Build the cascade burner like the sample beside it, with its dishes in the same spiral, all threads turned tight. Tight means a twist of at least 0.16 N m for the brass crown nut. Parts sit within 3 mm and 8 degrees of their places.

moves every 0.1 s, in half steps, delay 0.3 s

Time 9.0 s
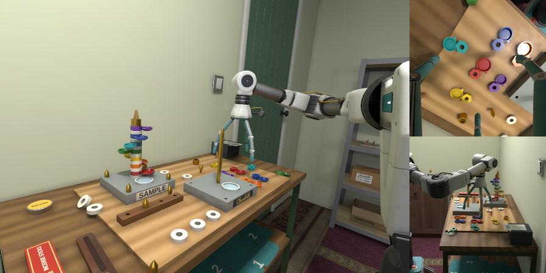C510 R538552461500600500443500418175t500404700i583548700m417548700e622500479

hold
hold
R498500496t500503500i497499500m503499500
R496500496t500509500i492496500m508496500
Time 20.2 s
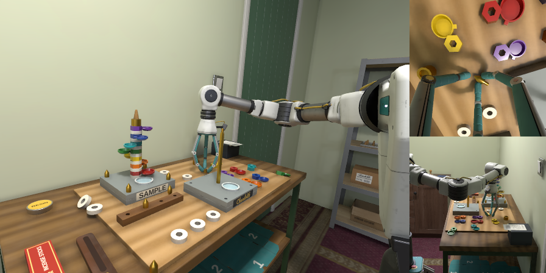C510 R505568452501600500499500400020t500476700i515506702m492505699e590508474

hold
Ri501502499
R500498496m495503500
Rm496502501
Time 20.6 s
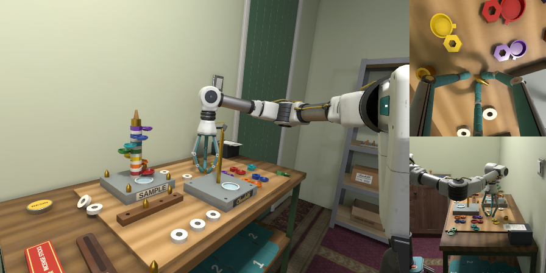C510 R505568452500600500499500400022t500476700i516508701m491506699e590508474

hold
Rm498500501
hold
hold
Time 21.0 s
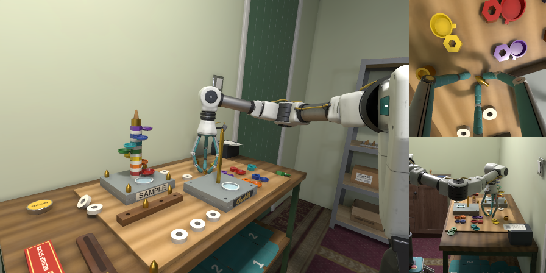C510 R505569452500600500499500400027t500476700i517509701m486509699e590508474

R500484498500498500500t500503500i502502499m497502500
R500472498502492500500
R500472496510468502500m497502500
R502482492518444503500
R504492492524426505500
R506494492526418509500
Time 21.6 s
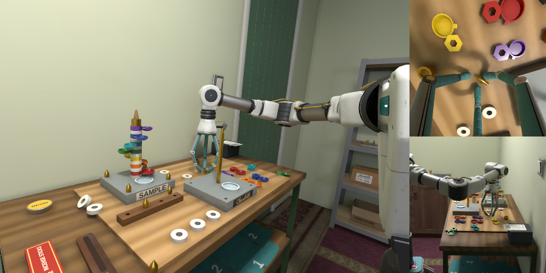C510 R504566452500600500502500400029t500478699i518511700m482510699e589507474

R506496492526414513500
R508494494524414515500e554490514
R508496496521414517500e569492516
R508496498519414521500e584498515
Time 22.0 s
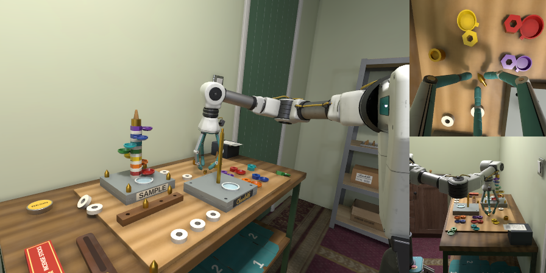C510 R505564452493599513545515412030t500479699i518511700m481511700e593504476

R510496498515414525500e600504513
R510496498511414526500e608508508
R510498500507414526500e614510504
R508498502505412528500
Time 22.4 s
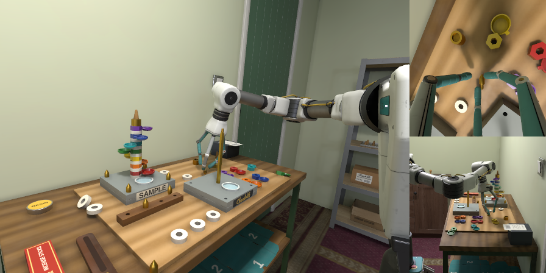C510 R504564452473595517580532449030t500479699i519511700m481511700e606503478

R506498506501412528500
R504498508499414528500
R502498510495414528500
R502500510491414528500
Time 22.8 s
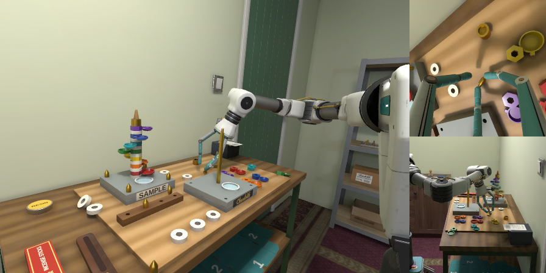C510 R505563452453588501588547497030t500479699i519511700m481511700e625505479

R500498510487412528500
R498498508483412525500
R494498506479412523500
R492498506477414519500
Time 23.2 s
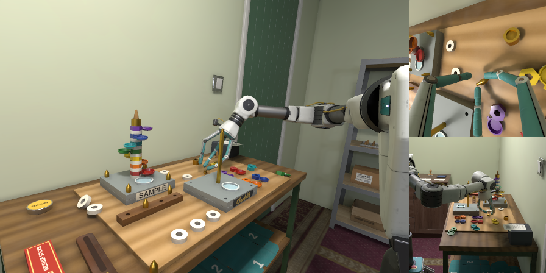C510 R505563452448578466566562542030t500479699i519511700m481511700e632510477

R492498504477416517500
R492498502478420513500
R492496500482436509500
R494496498488456506500
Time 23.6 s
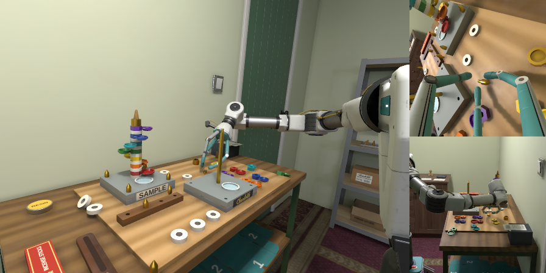C510 R505562451463567436535574557030t500479699i519511700m481511700e616519476

R500494496494476502500
hold
R502498498
hold
